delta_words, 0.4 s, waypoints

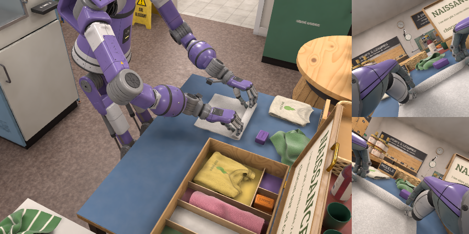R 245 871 909, 56 83 -7, 78 -55 -32, 8, tips 15 34 124, 21 57 125, 4 58 125, -12 58 121. L 321 869 1059, 39 83 -41, -72 55 43, 8, tips 15 -35 124, 21 -58 125, 4 -58 125, -13 -58 122. Base. Camera 1699, 0 66 75, 100 0 0

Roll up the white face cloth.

R left 4 up 2 away 2 tipaway 5 ccw 1 tipleft 9 open 6t500498500i500504501m500503500r500505500 L left 4 away 3 tipaway 5 cw 1 tipleft 9 open 6t500503500i500497500m500496500r500496500
